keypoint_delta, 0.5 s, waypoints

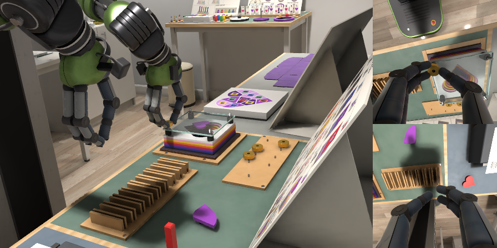R -163 243 618, 0 100 0, -49 0 -87, 7, tips 0 -13 145, 12 11 146, -12 11 146. L -71 334 908, -2 100 -1, 73 2 68, 14, tips 0 16 144, 12 -16 146, -12 -15 146. Base. Camera 414, -3 36 93, 100 8 0

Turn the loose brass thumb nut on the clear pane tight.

R501500500501500504497500496t500500500i500499500m500499500 L500500495493499476506500536t500488495i500511496m500510496 B500500500
